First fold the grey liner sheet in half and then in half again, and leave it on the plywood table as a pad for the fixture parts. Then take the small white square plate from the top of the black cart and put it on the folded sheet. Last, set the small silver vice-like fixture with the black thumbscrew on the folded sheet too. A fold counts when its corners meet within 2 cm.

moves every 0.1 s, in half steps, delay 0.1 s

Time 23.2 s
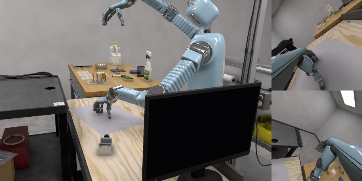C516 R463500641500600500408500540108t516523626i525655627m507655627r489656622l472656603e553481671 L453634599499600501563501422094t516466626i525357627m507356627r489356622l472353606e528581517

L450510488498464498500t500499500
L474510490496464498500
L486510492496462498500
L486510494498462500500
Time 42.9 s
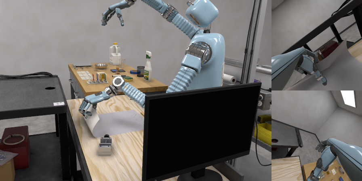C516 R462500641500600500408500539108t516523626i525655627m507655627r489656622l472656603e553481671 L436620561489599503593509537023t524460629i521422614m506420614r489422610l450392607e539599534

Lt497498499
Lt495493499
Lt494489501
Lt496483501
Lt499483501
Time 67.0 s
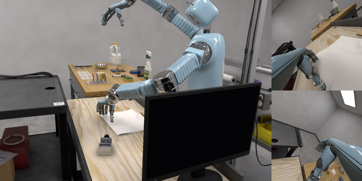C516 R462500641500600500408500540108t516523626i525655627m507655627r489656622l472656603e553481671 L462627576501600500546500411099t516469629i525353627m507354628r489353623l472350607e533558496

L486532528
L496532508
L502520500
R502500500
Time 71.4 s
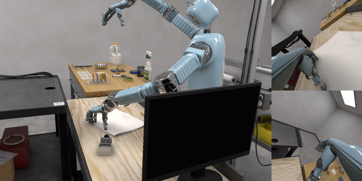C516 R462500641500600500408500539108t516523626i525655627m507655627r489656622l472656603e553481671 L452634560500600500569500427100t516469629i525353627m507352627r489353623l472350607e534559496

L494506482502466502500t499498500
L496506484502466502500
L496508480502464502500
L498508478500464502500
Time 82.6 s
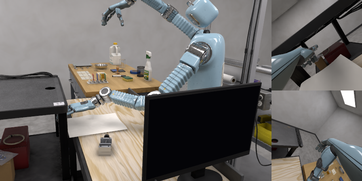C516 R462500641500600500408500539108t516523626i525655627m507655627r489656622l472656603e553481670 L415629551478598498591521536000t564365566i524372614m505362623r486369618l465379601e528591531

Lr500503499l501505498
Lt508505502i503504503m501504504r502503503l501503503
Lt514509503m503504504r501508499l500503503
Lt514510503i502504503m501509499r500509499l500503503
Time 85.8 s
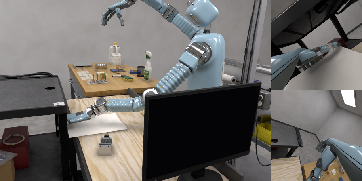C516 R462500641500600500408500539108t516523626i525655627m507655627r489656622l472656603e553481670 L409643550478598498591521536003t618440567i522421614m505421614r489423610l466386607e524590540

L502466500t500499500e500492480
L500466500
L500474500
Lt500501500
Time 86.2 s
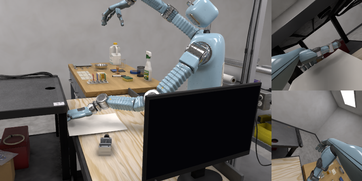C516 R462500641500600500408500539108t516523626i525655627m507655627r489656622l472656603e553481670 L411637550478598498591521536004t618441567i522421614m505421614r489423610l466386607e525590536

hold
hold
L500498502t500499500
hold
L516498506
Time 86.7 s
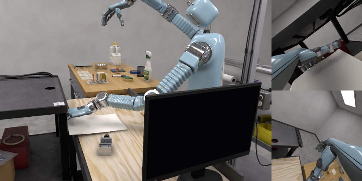C516 R462500641500600500408500539108t516523626i525655627m507655627r489656622l472656603e553481670 L410635550478598498591521536004t618442567i522421614m505421614r489423610l466386607e525590535

L542498516t500501500
L562498524t500502500
L568498528502500500500
L568500528t500499500
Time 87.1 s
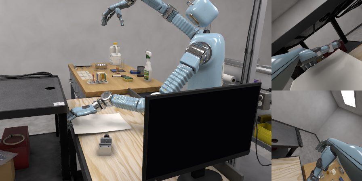C516 R462500641500600500408500540108t516523626i525655627m507655627r489656622l472656603e553481670 L418635553478598498591521536004t618442567i522421614m505421614r489423610l466386607e531594533

L568500526t500498500
L568500528
L568500528t500501500e540516488
L568500526t500503499
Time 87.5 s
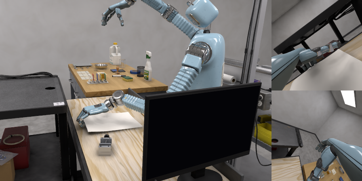C516 R462500641500600500408500539108t516523626i525655627m507655627r489656622l472656603e553481670 L433635559478597499591521537003t618441567i522421614m505421614r489423610l466386607e542599530

L564500524
L554500522t500499500
L540500518
L526500512
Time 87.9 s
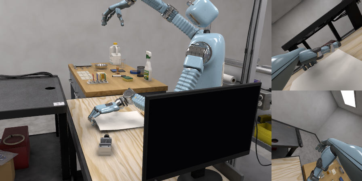C516 R462500641500600500408500539108t516523626i525655627m507655627r489656622l472656603e553481670 L447635565478597499591521537005t618443566i522421614m505421614r489423610l466386607e550603529

L512500504
L502500500500502500500t500501500
hold
hold
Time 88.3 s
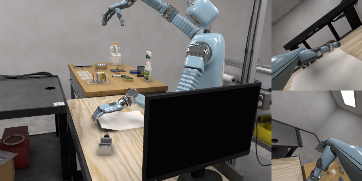C516 R462500641500600500408500539108t516523626i525655627m507655627r489656622l472656603e553481670 L450635566478598499591521536003t618441567i522421614m505421614r489423610l466386607e552603529

Lt500499500
hold
hold
R498506494496498498500 Lt500501500
R496518482488494498500 Lt500502500
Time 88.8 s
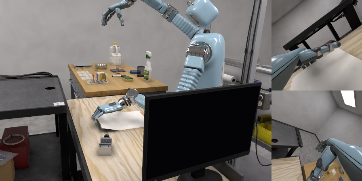C516 R462500641500600500408500539108t516523626i525655627m507655627r489656622l472656603e553481671 L450635566478598499591521536003t618441567i522421614m505421614r489423610l466386607e552603529

R494530470480490496500
R492540460470486494500e490522514 Lt500499500
R492546448462484492500e488526516
R494548436452482490500e484536520
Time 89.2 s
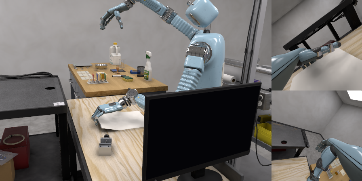C516 R461506634504599485406509532108t516523626i525655627m507655627r489656622l472656603e551485673 L450635566478598499591521536005t618443567i522421614m505421614r489423610l466386607e552604529

R496546424442482488500e484546524 Lt500501500
R500536420432484488500e484552528
R504520418420486486500e486560532
R504502424410490484500e486570534 Lt500499500
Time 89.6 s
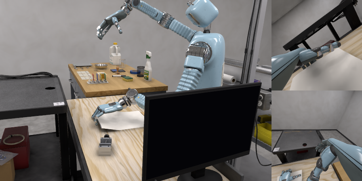C516 R460515616517583447404526511108t516523626i525655627m507655627r489656622l472656603e548494677 L450635566478598500591521536004t618442567i522421614m505421614r489423610l466386607e552603529

R500480440404496482500e488576534
R492458466396504478500e494582536
R480444500388512474500e500588538 Lt500501500
R466446536386518468500e506594536 Lt500502500
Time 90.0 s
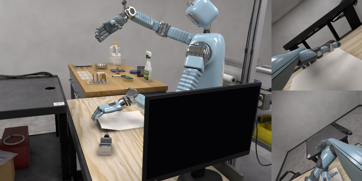C516 R461509601527525407409538484108t516523626i525655627m507655627r489656622l472656603e546511684 L450635566478598500591521536003t618441567i522421614m505421614r489423610l466386607e552603529

R454472564390522462500e506600528
R448524570400524456500e510604522 Lt500499500
R450590552414522450500e512608512 Lt500498500
R458650526428518444500e514610500
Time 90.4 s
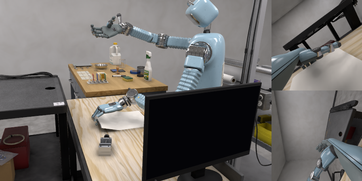C516 R451500612507444417416541465108t516523626i525655627m507655627r489656622l472656603e547531691 L450635566478598500591521536005t618443567i522421614m505421614r489423610l466386607e552603529

R472696500442516436500e518610490 Lt500501500
R492728480452514428500e522608484 Lt500502500
R514744468458516422500e528600482
R528742472462518414500 Lt500499500
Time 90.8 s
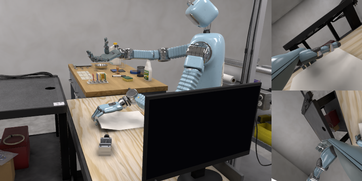C516 R442540615464420453434558452108t516523626i525655627m507655627r489656622l472656603e551556689 L450635566478598499591521536004t618442567i522421614m505421614r489423610l466386607e552603529

R526724494460524406500 Lt500498500
R508692542454538400500e516542486
R490654592448556396500e504516492 Lt500501500
R488614624442568396500e494492500 Lt500502500
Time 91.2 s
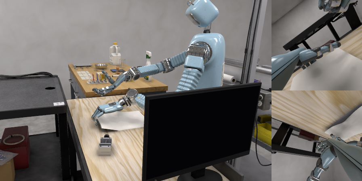C516 R444591617411455489471573439108t516523626i525655627m507655627r489656622l472656603e557572684 L450635566478598500591521536003t618441567i522421614m505421614r489423610l466386607e552603529

R502580626438572402500
R524558606438572410500 Lt500499500
R542540578440566416500 Lt500498500
R552522550442560422500
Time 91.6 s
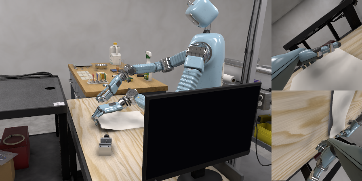C516 R445615646416534541483555418108t516523626i525655627m507655627r489656622l472656603e555570685 L450635566478598499591521536005t618443567i522421614m505421614r489423610l466386607e552604529

R554506528446552430500 Lt500501500
R554492512450544436500 Lt500502500
R552482502456538444500
R546474496462530452500 Lt500499500
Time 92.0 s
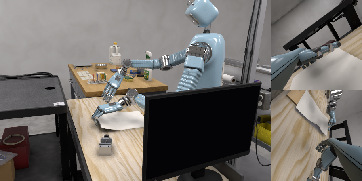C516 R460621653467586538472530409108t516523626i525655627m507655627r489656622l472656603e553567685 L450635566478598500591521536004t618442567i522421614m505421614r489423610l466386607e552604529

R538472494468522458500 Lt500498500
R530472492474516466500
R524476494480512474500 Lt500501500
R516482496486508484500 Lt500503500
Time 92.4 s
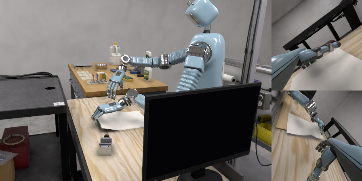C516 R470615650503599517463517409108t516523626i525655627m507655627r489656622l472656603e552564685 L450635566478598499591521536003t618441567i522421614m505421614r489423610l466386607e552604529

R508492498494504492500 Lt500502500
Lt500499500
R500498500
R500498500500500500500
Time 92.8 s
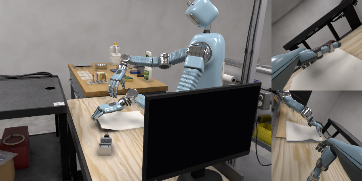C516 R473613649512599510461514409108t516523626i525655627m507655627r489656622l472656603e552564685 L450635566478598499591521536005t618443567i522421614m505421614r489423610l466386607e552604529

Lt500501500
L504496502
L510480506
L516464510500500498500t500499500
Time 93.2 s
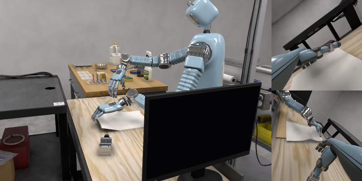C516 R473613649512599510461514409108t516523626i525655627m507655627r489656622l472656603e552564685 L450634566478598499591521536005t618442567i522421614m505421614r489423610l466386607e552604529

L522452512500498492500
L526448512502498488500e484494502
L530446512506500486500t500501500e482492500
L532444512506500486500
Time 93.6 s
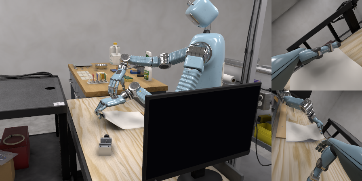C516 R473613649512599510461514409108t516523626i525655627m507655627r489656622l472656603e552564685 L455625569483598500592516537004t618442567i522421614m505421614r489423610l466386607e551603529

L534446514506500484500
L536450516506500484500t500499500
L538452516504500484500
L542456516504500486500
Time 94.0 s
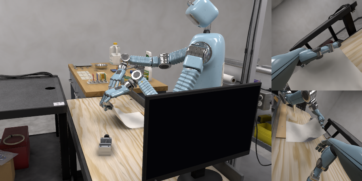C516 R473613649512599510461514409108t516523626i525655627m507655627r489656622l472656603e552564685 L463613572493600505593504537005t618443567i522421614m505421614r489423610l466386607e547602531

L544460520506502484500t500501500
L544464522506504484500e484504540
L540470520506504486500e522532602
L534480516504502488500t500499500e550542648
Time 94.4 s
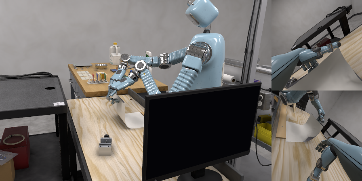C516 R473613649512599510461514409108t516523626i525655627m507655627r489656622l472656603e552564685 L473605576504599509593493535005t618442567i522421614m505421614r489423610l466386607e543603538

L522492508500500492500e536522604
hold
Lt500501500
hold
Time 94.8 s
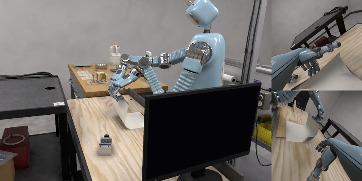C516 R473613649512599510461514409108t516523626i525655627m507655627r489656622l472656603e552564685 L478602578510599511593487534004t618442567i522421614m505421614r489423610l466386607e550608558

L502500502
Lt500499500
hold
hold
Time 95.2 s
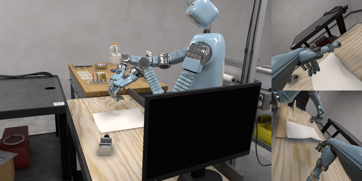C516 R473613649512599510461514409108t516523626i525655627m507655627r489656622l472656603e552564685 L478602578510599511593487534005t618443567i522421614m505421614r489423610l466386607e550608558

Lt500501500
hold
hold
Lt500499500
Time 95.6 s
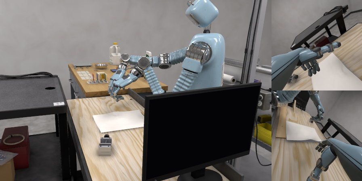C516 R473613649512599510461514409108t516523626i525655627m507655627r489656622l472656603e552564685 L478602578510599511593487534005t618443567i522421614m505421614r489423610l466386607e550608558

hold
L500500500
L494520498498500506500t500501500
L486544496494500516500
L480562494492498522500e558514442
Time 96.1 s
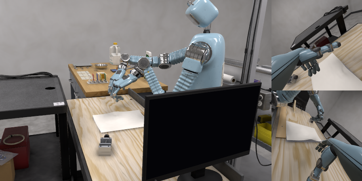C516 R473613649512599510461514409108t516523626i525655627m507655627r489656622l472656603e552564685 L477604578508599510593489535004t618442567i522421614m505421614r489423610l466386607e552609557

L476574494492498526500t500499500e558508432
L474580494492498528500e560508450
L474578494492498528500e554506468
L482570496492500522500t500501500e542502478
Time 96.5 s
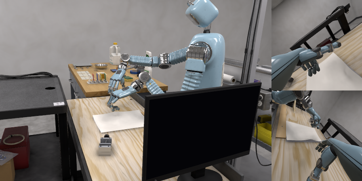C516 R473613649512599510461514409108t516523626i525655627m507655627r489656622l472656603e552564685 L471619576490599503593508536004t618442567i522421614m505421614r489423610l466386607e564611546

L490562498496500516500e530500486
L494550498498500508500
L498536498t500499500
L500520500
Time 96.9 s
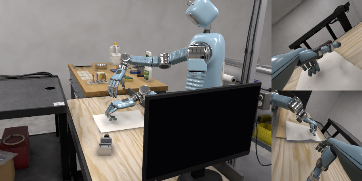C516 R473613649512599510461514409108t516523626i525655627m507655627r489656622l472656603e552564685 L468633576479598499591520536005t618443567i522421614m505421614r489423610l466386607e571611543

hold
Lt500501500
hold
hold
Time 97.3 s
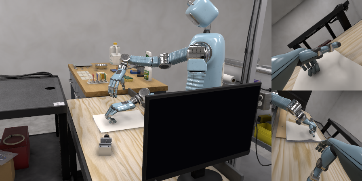C516 R473613649512599510461514409108t516523626i525655627m507655627r489656622l472656603e552564685 L468635576479598499591520536004t618442567i522421614m505421614r489423610l466386607e571611543

L500502500t500499500
L500504500
hold
L502502500t500501500
